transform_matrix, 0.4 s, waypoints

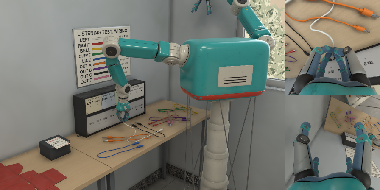R 480 -90 1488, 14 10 -98, -17 98 7, 126, tips 0 -73 123, 72 0 123, 0 72 123, -72 0 123. L 233 514 857, 15 1 -99, -76 64 -11, 5, tips 0 7 121, 8 0 122, 0 -12 124, -12 0 124. Base. Camera -1316 776 1485, 93 -23 -29, -24 -97 -1
right matrix: -0.976 -0.166 0.144 0.480 -0.152 0.983 0.098 -0.090 -0.158 0.074 -0.985 1.488; gripper: 0.126; thumb: 0.000 -0.073 0.123; index: 0.072 0.000 0.123; middle: 0.000 0.072 0.123; ring: -0.072 0.000 0.123
left matrix: -0.634 -0.758 0.150 0.233 -0.767 0.642 0.005 0.514 -0.100 -0.112 -0.989 0.857; gripper: 0.005; thumb: 0.000 0.007 0.121; index: 0.008 0.000 0.122; middle: 0.000 -0.012 0.124; ring: -0.012 0.000 0.124
base: 0.000 0.000 0.000

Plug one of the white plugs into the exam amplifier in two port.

right matrix: -0.976 -0.165 0.144 0.480 -0.152 0.983 0.098 -0.090 -0.157 0.074 -0.985 1.487
left matrix: -0.190 -0.974 0.123 0.231 -0.977 0.200 0.075 0.606 -0.098 -0.106 -0.989 0.836; gripper: 0.000; thumb: 0.000 -0.009 0.110; index: -0.017 0.000 0.103; middle: 0.000 0.019 0.101; ring: 0.018 0.000 0.101
